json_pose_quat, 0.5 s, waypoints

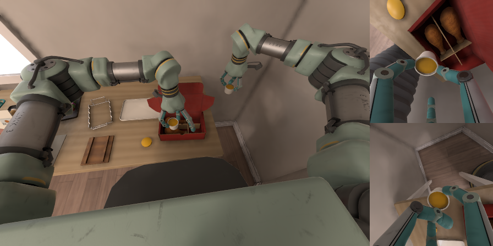R 607 -328 188, 16 -18 -97, -64 73 -24, 49, tips 0 29 102, 29 17 148, -30 18 147. L 418 -21 170, -14 -10 -99, 96 -24 -12, 83, tips 0 21 148, 41 -22 147, -70 -41 146. Base. Head -8 56. Camera 98 -11 631, 55 -7 -83, -13 -99 0
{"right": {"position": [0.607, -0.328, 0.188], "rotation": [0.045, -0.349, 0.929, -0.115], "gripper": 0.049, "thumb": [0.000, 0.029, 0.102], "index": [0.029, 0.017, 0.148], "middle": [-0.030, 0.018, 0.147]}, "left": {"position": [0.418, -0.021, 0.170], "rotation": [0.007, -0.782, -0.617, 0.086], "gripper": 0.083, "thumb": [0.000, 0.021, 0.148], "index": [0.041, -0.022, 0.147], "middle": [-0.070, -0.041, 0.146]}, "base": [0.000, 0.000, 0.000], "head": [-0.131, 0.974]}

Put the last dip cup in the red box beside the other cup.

{"right": {"gripper": 0.034, "index": [0.023, 0.016, 0.146], "middle": [-0.024, 0.017, 0.146]}, "left": {"position": [0.432, -0.133, 0.125], "rotation": [0.003, -0.783, -0.617, 0.086], "gripper": 0.068, "thumb": [0.000, 0.016, 0.146], "index": [0.035, -0.016, 0.146], "middle": [-0.071, -0.041, 0.146]}, "head": [-0.129, 0.973]}
